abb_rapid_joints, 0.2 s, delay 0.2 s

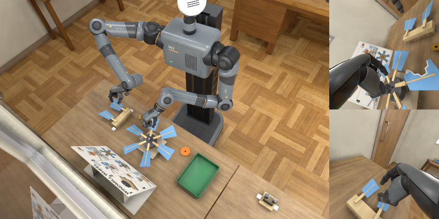R joints 84 84 -108 134 -138 95 -16, 414 -330 173, 36 -11 -93, 14 -98 16, 12, tips 17 27 124, 25 66 125, 6 44 75, -13 40 67. L joints 8 12 -55 118 -14 -71 9, 457 -55 147, 35 13 -93, -67 73 -15, 14, tips 17 -24 123, 25 -66 125, 6 -44 75, -13 -40 66. Torso joints 680. Base. Camera 948 499 1397, -42 -36 -83, -52 85 -10
T_ROB_R: MoveAbsJ [83.8,83.8,-107.6,133.6,-138.4,94.6,-16.5], vmax, fine, tool0;
T_ROB_R: g_MoveTo 11.8;
T_ROB_R: Set_thumb [17.3,26.7,123.9];
T_ROB_R: Set_index [25.3,66.4,125.2];
T_ROB_R: Set_middle [5.6,43.5,74.6];
T_ROB_R: Set_ring [-13.1,40.2,66.7];
T_ROB_L: MoveAbsJ [7.9,12.2,-54.8,118.2,-14.4,-71.2,9.0], vmax, fine, tool0;
T_ROB_L: g_MoveTo 13.9;
T_ROB_L: Set_thumb [17.0,-24.4,123.3];
T_ROB_L: Set_index [25.2,-65.9,124.9];
T_ROB_L: Set_middle [5.6,-43.7,75.2];
T_ROB_L: Set_ring [-13.1,-40.3,66.3];
Set_torso [679.7];
Set_base [0.0,0.0,0.0];

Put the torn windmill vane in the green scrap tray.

T_ROB_R: Set_thumb [17.2,26.7,123.9];
T_ROB_R: Set_index [25.3,66.6,124.4];
T_ROB_R: Set_middle [5.6,43.5,74.5];
T_ROB_R: Set_ring [-13.3,40.1,66.2];
T_ROB_L: MoveAbsJ [7.5,12.4,-55.0,117.3,-14.7,-70.0,9.3], vmax, fine, tool0;
T_ROB_L: g_MoveTo 12.0;
T_ROB_L: Set_thumb [16.6,-26.5,123.3];
T_ROB_L: Set_index [25.2,-66.4,124.9];
T_ROB_L: Set_middle [5.6,-43.7,75.5];
T_ROB_L: Set_ring [-13.2,-40.3,66.4];
